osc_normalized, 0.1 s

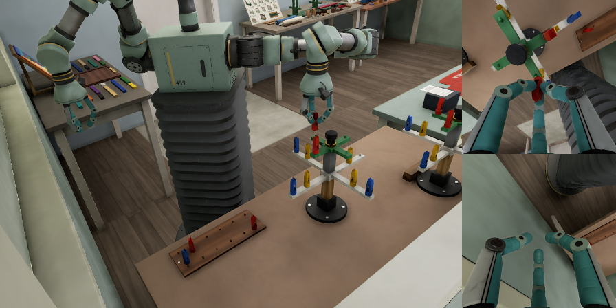R 369 -298 364, 0 0 -100, 37 93 0, 26, tips 0 -21 146, 18 10 146, -19 10 147. L 271 435 331, 1 -1 -100, 69 -72 1, 8, tips 0 11 145, 12 -7 146, -9 -5 146. Base. Camera 1203 400 829, -81 -21 -55, -18 98 -10

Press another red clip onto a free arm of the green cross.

[0.000, 0.000, 0.000, 0.000, 0.000, 0.000, 0.64, 0.000, 0.000, 0.000, 0.000, 0.000, 0.000, 0.000, 0.000, 0.000, 0.002, 0.002, -0.032, 0.000, 0.000, 0.000, 1.00, 0.000, 0.000, 0.000, 0.000, 0.000, 0.000, 0.000, 0.000, 0.000, 0.000, 0.000, 0.000]
